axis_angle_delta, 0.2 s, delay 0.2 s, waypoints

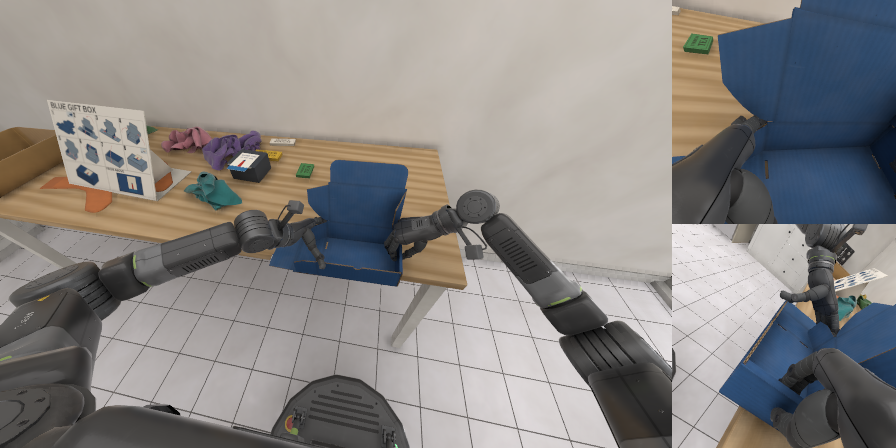R 465 -92 850, 0 10 -99, -2 99 10, 3, tips 16 39 122, 24 57 124, 7 57 124, -10 43 56, -22 42 51. L 465 100 850, -6 -72 -70, -97 -11 20, 96, tips 15 37 106, 20 -131 106, 4 -130 108, -13 -131 105, -31 -125 83. Base. Head 10 45. Camera 101 14 1358, 66 12 -74, 17 -99 -1

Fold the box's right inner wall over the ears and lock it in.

right position: 0.0 0.0 -1.0; rotation: 1.00 0.05 0.01 6.0; gripper: 0.0; thumb: 0.1 1.4 -0.6; index: -0.2 -0.7 -0.3; middle: -0.1 -0.5 -0.3; ring: 0.0 -0.1 0.0; little: 0.1 -0.1 0.0
left position: 0.0 -0.1 0.0; rotation: 0.31 -0.15 -0.94 0.6; thumb: 0.0 0.0 0.0; index: 0.1 0.1 0.1; middle: 0.0 0.0 0.0; ring: 0.0 0.0 0.0; little: 0.0 0.0 0.0
base: 0.0 0.0 0.0
head: -0.1 -0.1
